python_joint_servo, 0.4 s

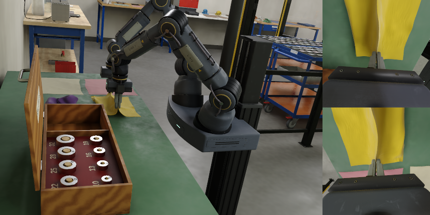R joints -3 27 -17 109 -18 42 -88, 424 -294 45, 0 0 -100, 100 -1 0, 2. L joints -37 55 4 87 -23 54 -34, 425 -97 44, -1 0 -100, -100 0 1, 2. Torso joints 515. Base. Camera 723 1292 616, -32 -87 -37, -95 30 12
right.servo_j([-0.048, 0.470, -0.294, 1.907, -0.315, 0.729, -1.542])
right.gripper.move(0.002)
left.servo_j([-0.638, 0.965, 0.071, 1.513, -0.407, 0.938, -0.599])
left.gripper.move(0.002)
torso.move(0.515)
base.move(0.000, 0.000, 0.000)

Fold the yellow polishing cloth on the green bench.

right.servo_j([-0.092, 0.331, -0.288, 1.910, -0.328, 0.875, -1.532])
right.gripper.move(0.000)
left.servo_j([-0.664, 0.859, 0.095, 1.524, -0.380, 1.042, -0.595])
left.gripper.move(0.000)
